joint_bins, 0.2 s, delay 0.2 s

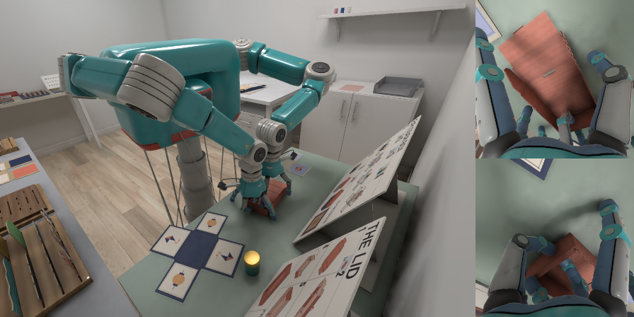R joints 97 11 -117 87 99 -46 -15, 381 -2 7, -1 0 -100, -25 97 0, 2, tips 0 -7 110, 78 0 121, 0 8 110, -79 0 120. L joints 74 33 -90 104 73 -73 -64, 372 92 28, -1 2 -100, 88 47 0, 112, tips 0 63 123, 96 0 109, 0 -62 123, -99 0 106. Torso joints 460. Base. Camera 760 -350 508, -67 53 -52, 65 76 -5

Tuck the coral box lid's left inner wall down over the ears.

128 128 128 128 128 128 128 0 128 126 130 128 128 128 128 130 130 128 128 128 127 130 127 129 127 129 128 226 128 128 128 128 128 128 128 128 128 128 128 128 128 128 128 128
